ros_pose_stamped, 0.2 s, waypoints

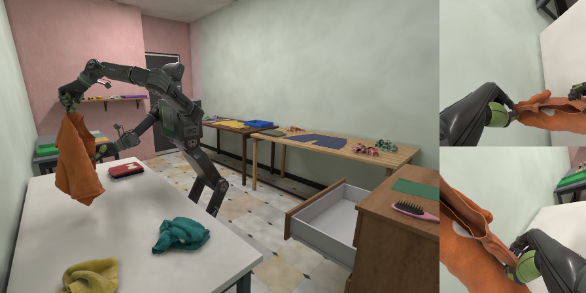R 560 78 1044, 84 35 -41, 39 -92 1, 22, tips 15 26 124, 21 63 125, 4 63 125, -13 61 122, -28 67 109. L 596 102 1278, 37 30 -88, -64 77 0, 0, tips 15 -41 125, 16 -56 127, 6 -45 63, -10 -43 56, -22 -42 51. Base. Camera 634 1254 1370, -57 -77 -27, -80 60 -2
right_pose: {position: {x: 0.5598, y: 0.0784, z: 1.0436}, orientation: {x: -0.822, y: -0.171, z: -0.534, w: 0.103}}
right_gripper: {position: 0.0216}
right_thumb: {thumb_x: 0.0155, thumb_y: 0.0260, thumb_z: 0.1240}
right_index: {index_x: 0.0212, index_y: 0.0625, index_z: 0.1254}
right_middle: {middle_x: 0.0042, middle_y: 0.0627, middle_z: 0.1251}
right_ring: {ring_x: -0.0127, ring_y: 0.0613, ring_z: 0.1219}
right_little: {little_x: -0.0280, little_y: 0.0669, little_z: 0.1095}
left_pose: {position: {x: 0.5963, y: 0.1018, z: 1.2776}, orientation: {x: -0.329, y: 0.912, z: 0.083, w: 0.231}}
left_gripper: {position: 0.0000}
left_thumb: {thumb_x: 0.0151, thumb_y: -0.0414, thumb_z: 0.1250}
left_index: {index_x: 0.0160, index_y: -0.0561, index_z: 0.1267}
left_middle: {middle_x: 0.0065, middle_y: -0.0450, middle_z: 0.0625}
left_ring: {ring_x: -0.0100, ring_y: -0.0428, ring_z: 0.0559}
left_little: {little_x: -0.0220, little_y: -0.0421, little_z: 0.0508}
base: {forward: 0.0000, left: 0.0000, turn_left: 0.000}

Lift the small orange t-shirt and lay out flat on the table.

right_gripper: {position: 0.0202}
right_thumb: {thumb_x: 0.0154, thumb_y: 0.0231, thumb_z: 0.1240}
right_index: {index_x: 0.0212, index_y: 0.0575, index_z: 0.1254}
right_middle: {middle_x: 0.0042, middle_y: 0.0576, middle_z: 0.1251}
right_ring: {ring_x: -0.0127, ring_y: 0.0553, ring_z: 0.1219}
right_little: {little_x: -0.0280, little_y: 0.0609, little_z: 0.1095}
left_pose: {position: {x: 0.5962, y: 0.1019, z: 1.2778}, orientation: {x: -0.329, y: 0.912, z: 0.083, w: 0.231}}
left_thumb: {thumb_x: 0.0200, thumb_y: -0.0814, thumb_z: 0.1020}
left_index: {index_x: 0.0256, index_y: -0.0137, index_z: 0.1011}
left_middle: {middle_x: 0.0065, middle_y: -0.0449, middle_z: 0.0624}
left_ring: {ring_x: -0.0101, ring_y: -0.0431, ring_z: 0.0558}
left_little: {little_x: -0.0217, little_y: -0.0421, little_z: 0.0507}
base: {forward: 0.0000, left: -0.0001, turn_left: 0.000}
